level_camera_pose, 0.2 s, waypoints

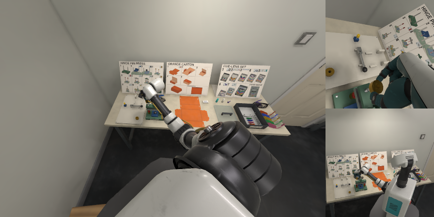R -115 587 556, 0 100 1, -67 -1 74, 11, tips 15 29 124, 16 65 125, 6 45 63, -10 43 56, -22 42 50. Base. Head -41 51. Camera 763, 0 77 63, 100 0 0
R471647389500600501433499574011t500500500i500500500m500500500r500500500l500500500 B500500500 E500500

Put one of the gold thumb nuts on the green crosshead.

R471648390500600500433500574000t502514496i501488496l501500500 B501499501
